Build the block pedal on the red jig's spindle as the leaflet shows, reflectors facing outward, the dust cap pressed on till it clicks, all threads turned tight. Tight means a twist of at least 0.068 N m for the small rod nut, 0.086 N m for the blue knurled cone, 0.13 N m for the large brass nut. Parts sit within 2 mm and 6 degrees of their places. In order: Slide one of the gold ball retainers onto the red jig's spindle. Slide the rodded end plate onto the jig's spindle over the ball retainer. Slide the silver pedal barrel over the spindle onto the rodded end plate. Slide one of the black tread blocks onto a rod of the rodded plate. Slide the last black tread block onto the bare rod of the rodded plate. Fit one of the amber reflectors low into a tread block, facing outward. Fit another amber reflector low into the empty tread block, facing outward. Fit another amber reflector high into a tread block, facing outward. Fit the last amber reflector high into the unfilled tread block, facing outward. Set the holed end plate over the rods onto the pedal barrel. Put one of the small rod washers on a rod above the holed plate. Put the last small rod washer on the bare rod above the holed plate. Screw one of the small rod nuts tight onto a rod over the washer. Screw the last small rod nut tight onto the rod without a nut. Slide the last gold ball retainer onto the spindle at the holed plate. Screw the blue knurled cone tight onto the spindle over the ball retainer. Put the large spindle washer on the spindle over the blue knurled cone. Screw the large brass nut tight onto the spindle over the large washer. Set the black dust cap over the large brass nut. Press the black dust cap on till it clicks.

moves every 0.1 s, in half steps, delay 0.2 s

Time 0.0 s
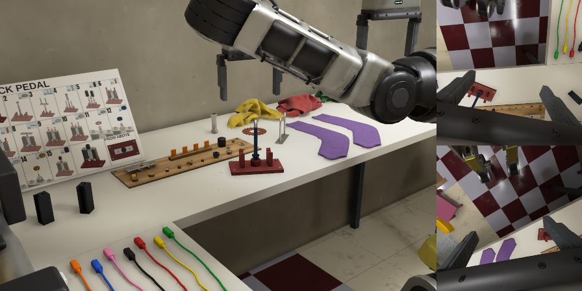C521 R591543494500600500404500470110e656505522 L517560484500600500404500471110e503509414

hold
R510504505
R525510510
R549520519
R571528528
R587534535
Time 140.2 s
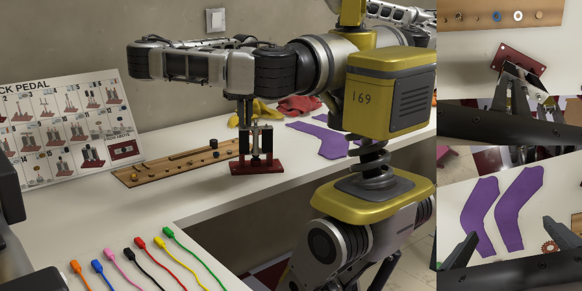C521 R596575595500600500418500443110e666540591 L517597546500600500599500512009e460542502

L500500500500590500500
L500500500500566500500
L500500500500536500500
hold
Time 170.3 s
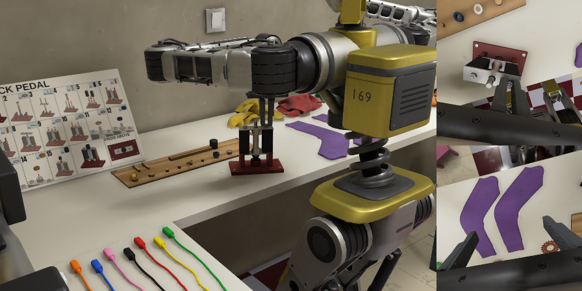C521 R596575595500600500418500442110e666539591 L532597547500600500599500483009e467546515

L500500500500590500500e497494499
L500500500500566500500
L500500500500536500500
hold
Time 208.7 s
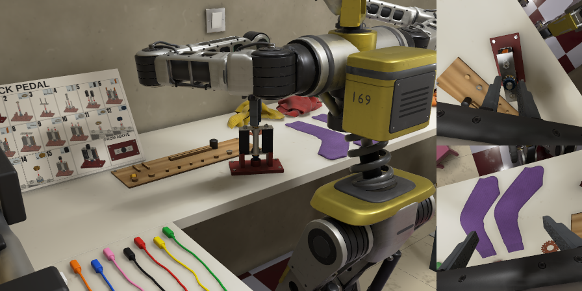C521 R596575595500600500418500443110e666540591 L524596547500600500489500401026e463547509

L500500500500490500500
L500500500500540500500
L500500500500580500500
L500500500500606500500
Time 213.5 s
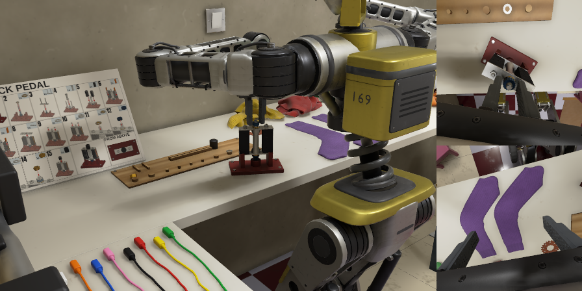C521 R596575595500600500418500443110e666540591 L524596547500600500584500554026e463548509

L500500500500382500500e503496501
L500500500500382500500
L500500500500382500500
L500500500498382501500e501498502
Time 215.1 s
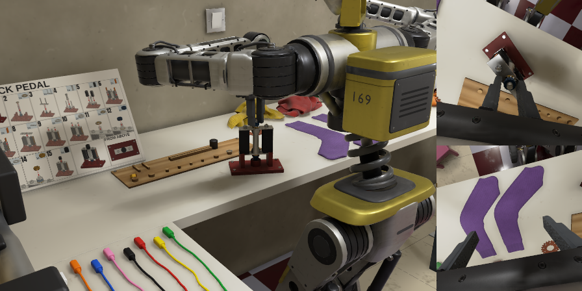C521 R596575595500600500418500443110e666540591 L524596547500600500447500415026e463547509

L500500500500408500500
L500500500500438500474
L500500500500488500500
L500500500500540500500
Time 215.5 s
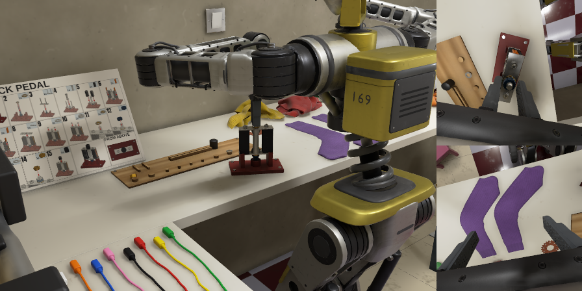C521 R596575595500600500418500443110e666540591 L524596547500600500520500402026e463547508

L500500500500582500500e503494503
L500500500500606500500
L500500500500616500500
L500500500500618500500
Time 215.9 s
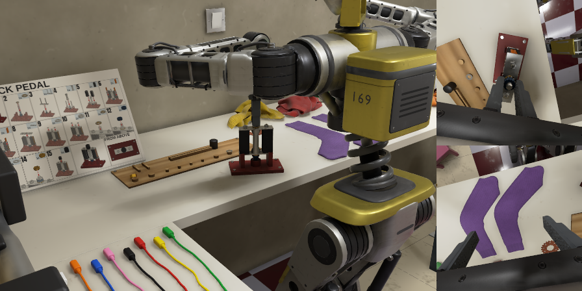C521 R596575595500600500418500443110e666540591 L524596547500600500482500402019e463547509

L501500502500618500500
L501500502502618499500e503496501
L501500502502618499500
L501500502500618500500
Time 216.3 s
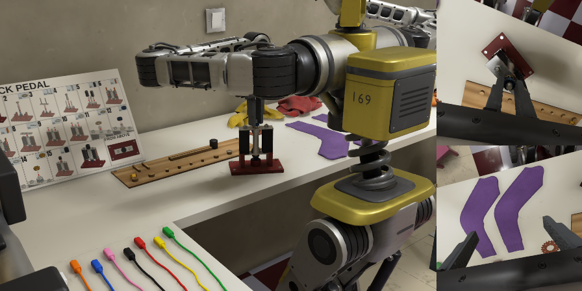C521 R596575595500600500418500443110e666539591 L524596547500600500412500452019e463547509

L501500502500616500500
L501500502499616498500
L501500502499618498500
L501500502502618499500
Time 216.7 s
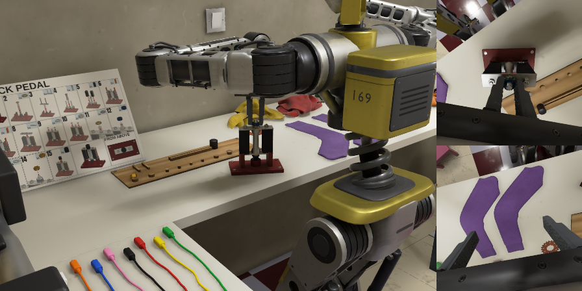C521 R596575595500600500418500442110e666539591 L524596547499600500407500538019e463548509

L501500502502618499500e500494500
L501500502500618500500
L501500502500618500500
L501500502499618498500
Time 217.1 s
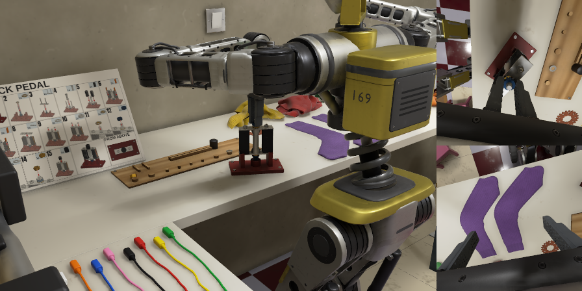C521 R596575595500600500418500443110e666540591 L524596547500600500462500592019e463547509

L501500502499618498500
L500500500500618500500
L500500500502618499500e499496498
L500500500499618498500
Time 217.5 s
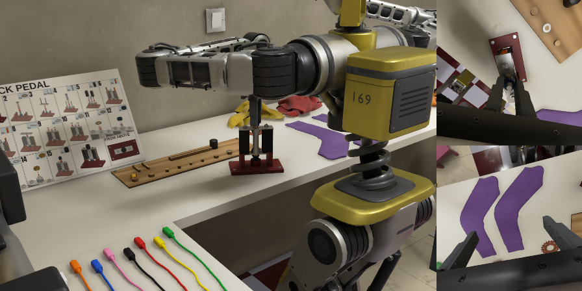C521 R596575595500600500418500443110e666540591 L524596547500600500558500582019e463548509

L500500500500618500500
L500500500502618499500
L500500500500618500500
L500500500500612500500e500496500
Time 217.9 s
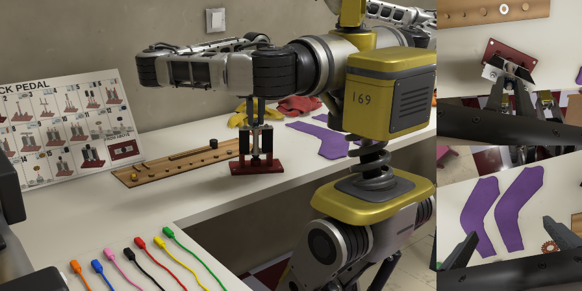C521 R596575595500600500418500443110e666540591 L524596547500600500599500517019e463548509

L500500500499592498500
L500500500499568498500
L500500500500536500500
L500500500500512500500
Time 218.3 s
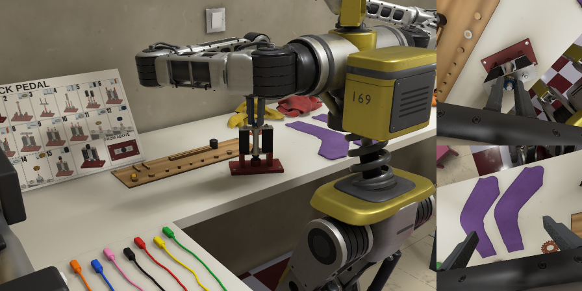C521 R596575595500600500418500443110e666540591 L524596547500600500576500435019e463548509

hold
hold
L500500500500474500510
L500500500500444500507
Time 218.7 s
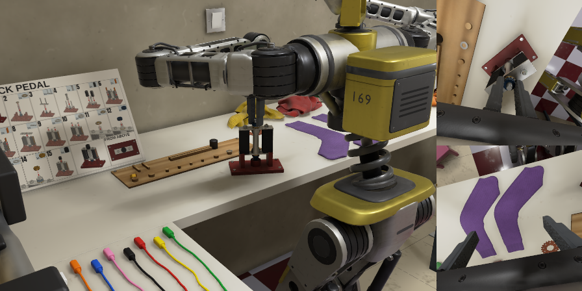C521 R596575595500600500418500443110e666540591 L524596547500600500569500427019e463548509

L500500500500416500500
L500500500500394500500
L500500500500386500500e500494500
L500500500500384500500
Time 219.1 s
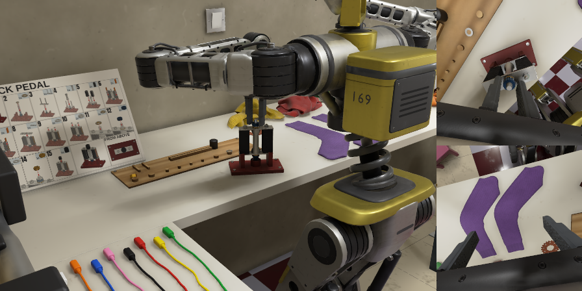C521 R596575595500600500418500443110e666540591 L524596547500600500595500469026e463548509

L500500500500382500500
L500500500500382500500
L500500500500382500500
L500500500498382501500
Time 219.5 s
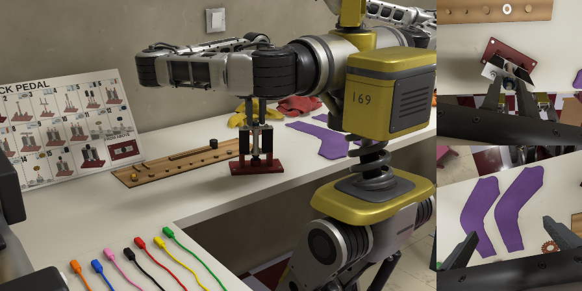C521 R596575595500600500418500443110e666540591 L524596547500600500584500554026e463548509

L500500500498382501500e501494502
L500500500500382500500
L500500500500382500500
L500500500500382500500
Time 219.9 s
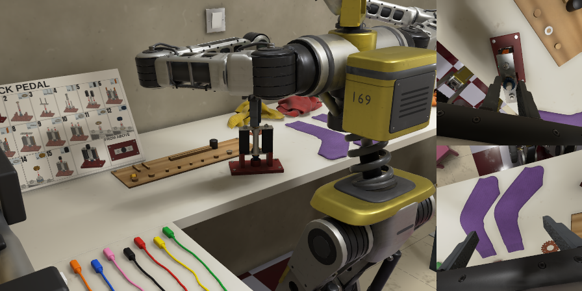C521 R596575595500600500418500443110e666540591 L524596547500600500510500599026e463547509

L500500500500382500500
L500500500500384500500
L500500500498384501500e501494502
L500500500498382501500
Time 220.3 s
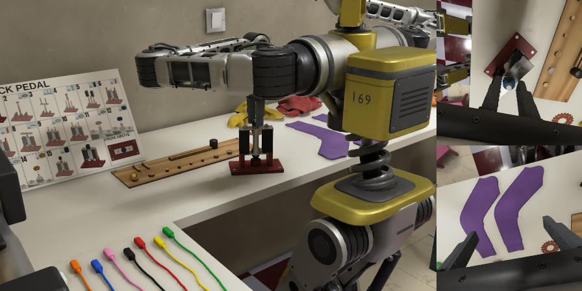C521 R596575595500600500418500443110e665540591 L524596547500600500429500570026e463548509

L500500500500382500500
L500500500500382500500
L500500500500382500500
L500500500500382500500
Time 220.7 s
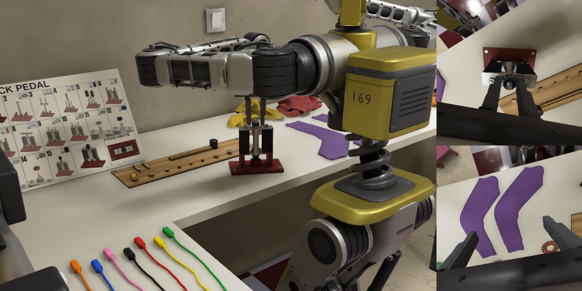C521 R596575595500600500418500443110e666540591 L524596547500600500401500488026e463548509

L500500500500382500500e500494500
L500500500500382500500
L500500500500382500500
L500500500500386500500
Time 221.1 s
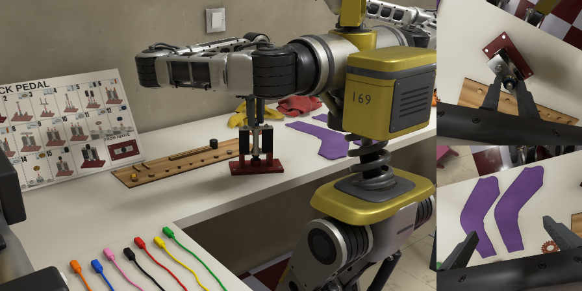C521 R596575595500600500418500443110e665540591 L524596547500600500447500415026e463547509

L500500500500408500500
L500500500500438500474
L500500500500488500500
L500500500500540500500
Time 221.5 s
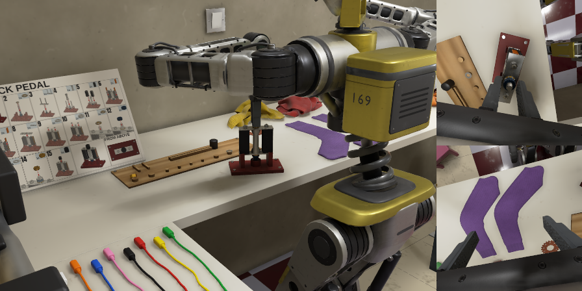C521 R596575595500600500418500443110e665540591 L524596547500600500520500402026e463548509

L500500500500580500500
L500500500500604500500e500498500
L500500500500614500500
L500500500500616500500
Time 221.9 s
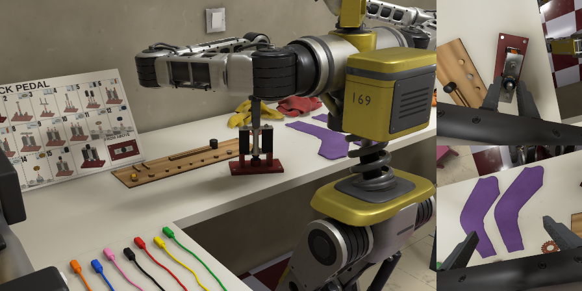C521 R596575595500600500418500443110e665540591 L524596547500600500483500401019e463548509

L500500500500616500500
L500500500500616500500e497496499
L501500502500616500500
L501500502500616500500
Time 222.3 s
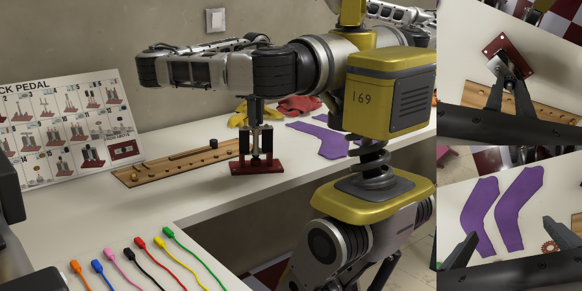C521 R596575595500600500418500443110e666540591 L524596547500600500419500441019e463548509

L501500502500616500500
L501500502499618498500
L501500502499618498500e500494500
L501500502501616497500
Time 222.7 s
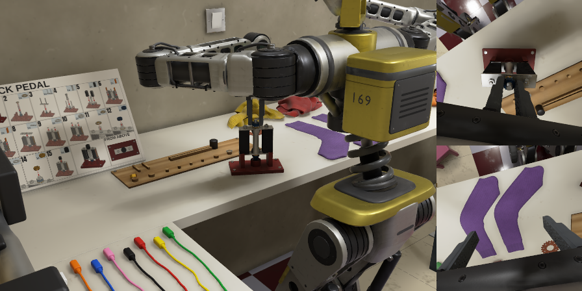C521 R596575595500600500418500443110e665540591 L524596547499600500407500536019e463548509

L501500502502616499500
L500500500502616499500
L500500500500616500500
L501500502500616500500
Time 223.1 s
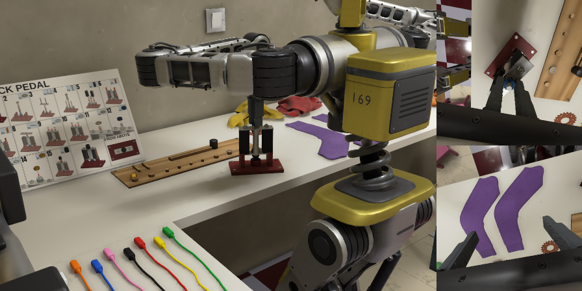C521 R596575595500600500418500443110e665540591 L524596547500600500469500595019e463548509

L501500502500616500500e497496499
L501500502500616500500
L500500500499616498500
L500500500499616498500
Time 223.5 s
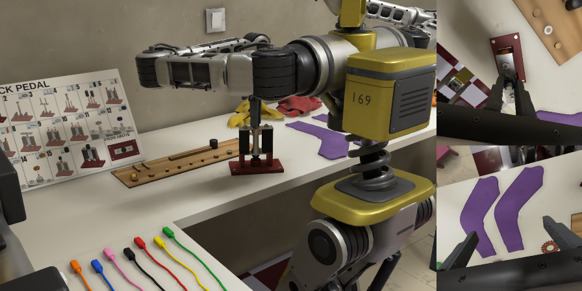C521 R596575595500600500418500443110e666540591 L524596547500600500553500584019e463547509

L500500500500616500500
L500500500502616499500
L500500500502618499500e499496498
L500500500500614500500
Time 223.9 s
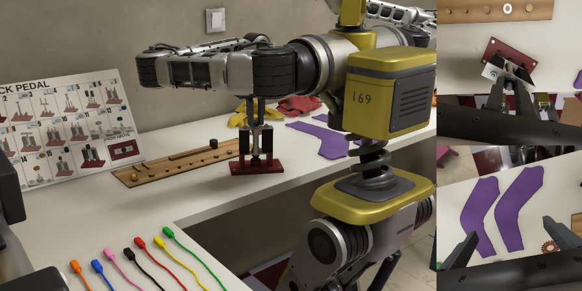C521 R596575595500600500418500443110e666540591 L524597547500600500597500523019e463548509

L500500500500592500500
L500500500500568500500
L500500500500546500500
L500500500500528500500
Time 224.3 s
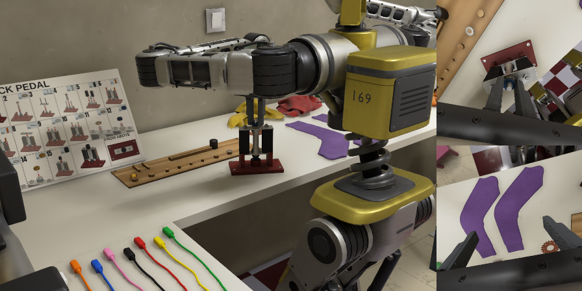C521 R596575595500600500418500443110e666539591 L524597547500600500581500441019e463548509

hold
hold
hold
L500500500500478500510
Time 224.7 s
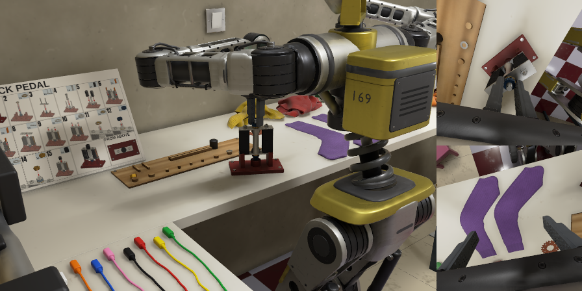C521 R596575595500600500418500443110e666539591 L524597547500600500569500428019e463548509

L500500500500450500507
L500500500500422500500
L500500500500400500500e500496500
L500500500500392500500
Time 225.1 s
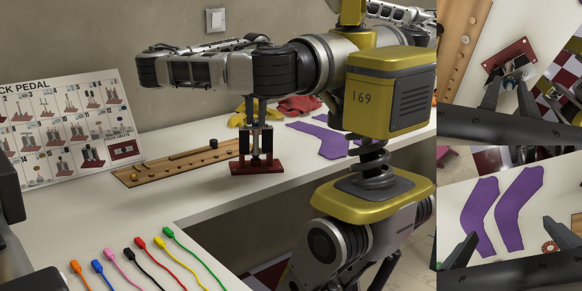C521 R596575595500600500418500443110e666539591 L524597547500600500585500448026e463548509

L500500500500390500500
L500500500500390500500
L500500500500390500500e500498500
L500500500500390500500
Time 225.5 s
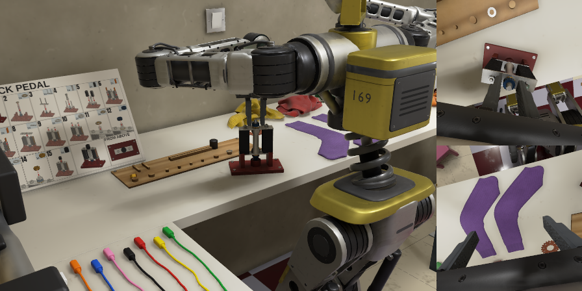C521 R596575595500600500418500443110e666539591 L524597547500600500596500527026e463548509

L500500500500394500500
L500500500500414500500
L500500500498438501474
L500500500498466501500e498492501
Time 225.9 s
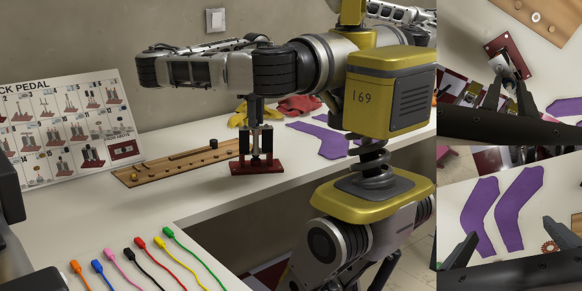C521 R596575595500600500418500443110e666539591 L524597547500600500548500588026e463548508

hold
hold
L500500500500504500500
L500500500500526500500
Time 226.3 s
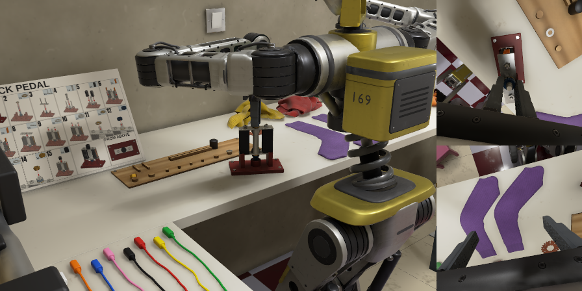C521 R596575595500600500418500443110e666540591 L524597547500600500528500596019e463547509

L500500500500550500500
L500500500500562500500
L500500500500566500500
L500500500500564500500
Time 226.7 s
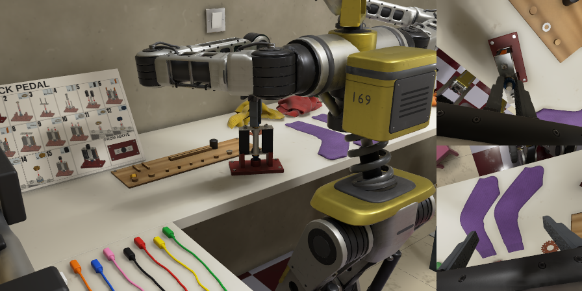C521 R596575595500600500418500443110e665540591 L524597547500600500550500586019e463548509

L500500500500560500500
L500500500500544500500
L502500499500528500500
L502500499499514498500
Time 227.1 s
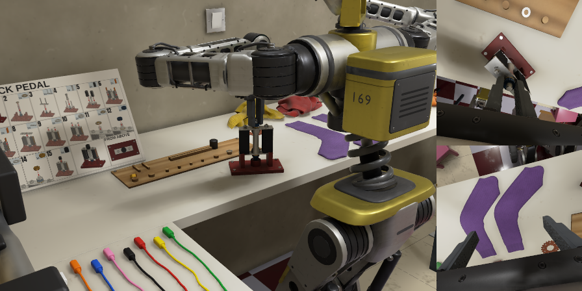C521 R596575595500600500418500443110e665540591 L524597547500600500583500556019e463548509

hold
L500500500500502500500
hold
L500500500500500500510
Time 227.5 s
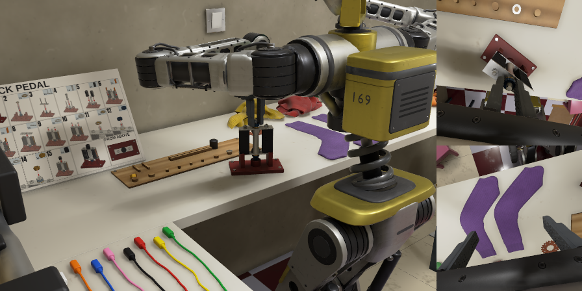C521 R596575595500600500418500443110e665540591 L524597547500600500587500548019e463548509

L500500500500500500507
hold
hold
hold
hold
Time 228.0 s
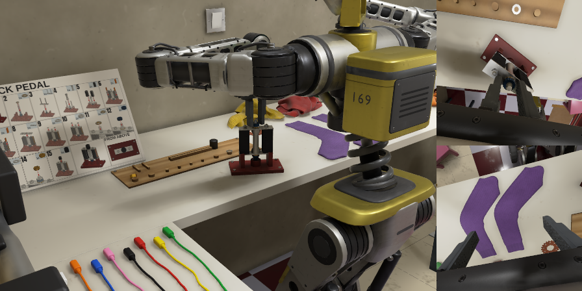C521 R596575595500600500418500443110e666540591 L524597547500600500587500548026e463548509

L500484500
L500470500
L501472502
L498480505
L486490520500492500500
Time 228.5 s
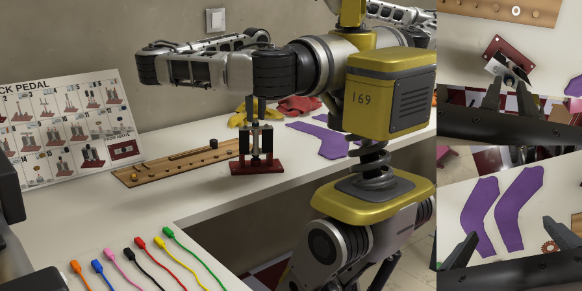C521 R596575595500600500418500443110e665540591 L524592547500600500587500548026e463546509

L473502537500486500504
L464520549500482500500
L464534553500480500500e500512500
L472530540500484500500e500510500
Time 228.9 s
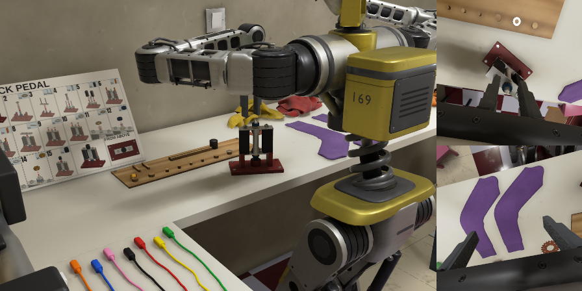C521 R596575595500600500418500443110e665540591 L519592554500600500583500556030e463546509

L482522526500490500500e501504502
L485520522501492502500e501510502
L480524528503490501500e503514503
L472542542502484499500e507518508
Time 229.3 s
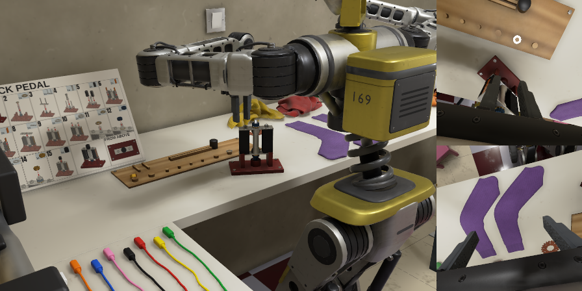C521 R596575595500600500418500443110e666540591 L514598561500600499577500564030e464548510

L465562551500480500500
L467572546500484500500
L476572534500488500500
L487562517
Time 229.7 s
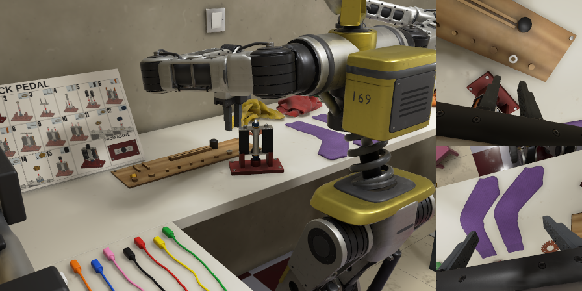C521 R596575595500600500418500443110e666540591 L507610571500600500568500573030e466554512

L496544506503498501500
L500524500
hold
hold
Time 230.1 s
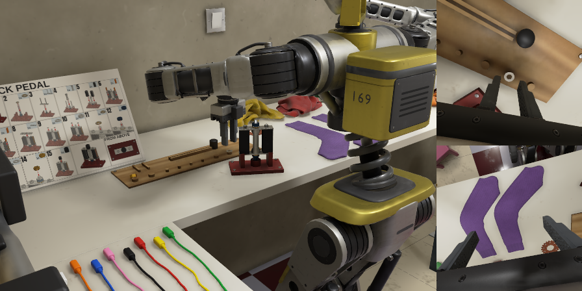C521 R596575595500600500418500443110e666540591 L506621573500600500566500575030e467559512

hold
L500512500
L498526501
L500528500
L500522500
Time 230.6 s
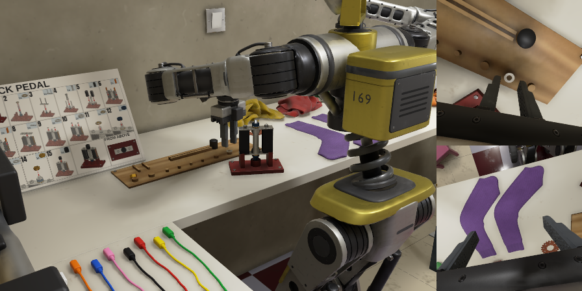C521 R596575595500600500418500443110e666540591 L506623573500600500566500575030e468560512

L500514500
hold
hold
L500500500500500500485
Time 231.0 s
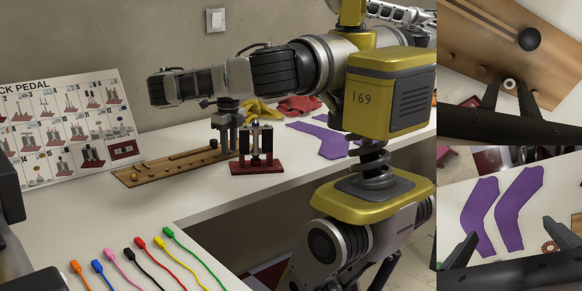C521 R596575595500600500418500443110e666540591 L506627573500600500566500575030e468562512

hold
hold
hold
hold
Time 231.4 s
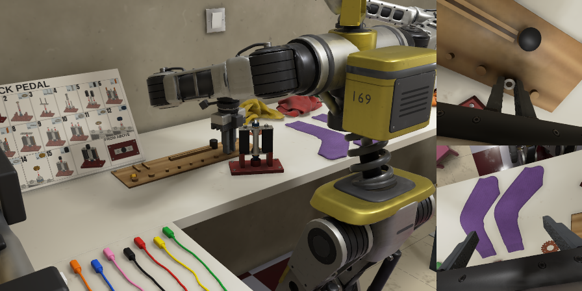C521 R596575595500600500418500443110e666540591 L506627573500600500566500575018e468562512

hold
L500488500
L500478500
L501476497
L504476494
L511460483
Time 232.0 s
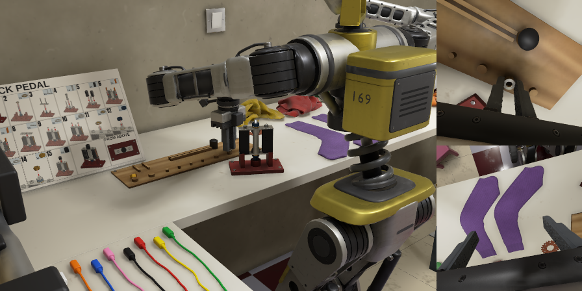C521 R596575595500600500418500443110e666540591 L506624573500600500566500575018e468560512

L521442469
L531430457e486462490
L537420449
L539418444
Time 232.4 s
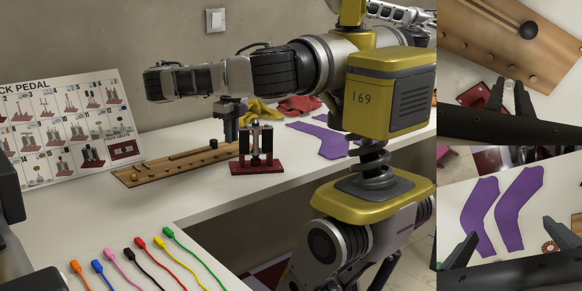C521 R596575595500600500418500443110e666540591 L509613568500600501566500575018e465555510

L539420444497500499500
L539422444
L540428445
L534446454
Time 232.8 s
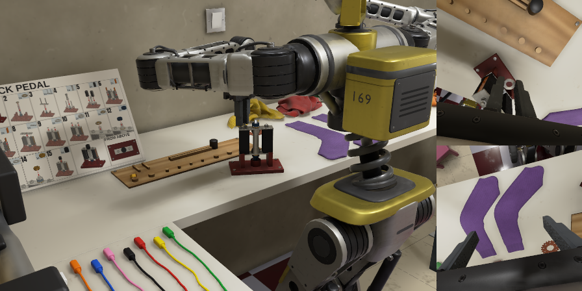C521 R596575595500600500418500443110e666540591 L518596556500600501566500575018e463547509

L526468465
L513496483
L504518494
L502518499
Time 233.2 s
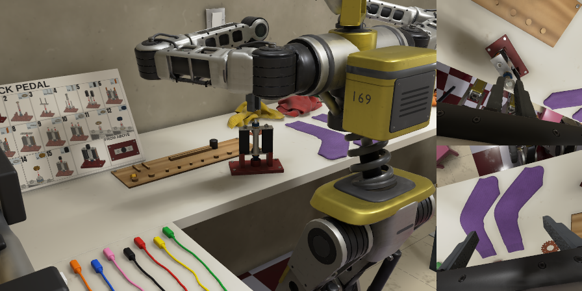C521 R596575595500600500418500443110e666540591 L524586547500600500566500575018e464543509

L500506500
hold
hold
L500516500
L501530502
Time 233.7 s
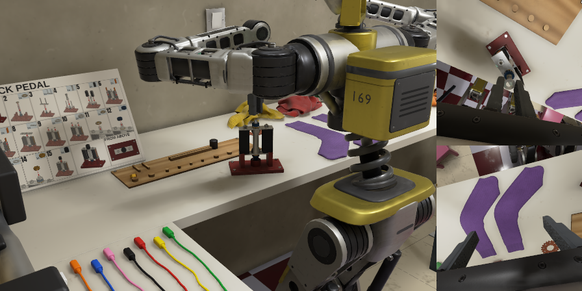C521 R596575595500600500418500443110e666540591 L524588547500600500566500575018e463544509

L500532500
L500526500
L500514500
hold
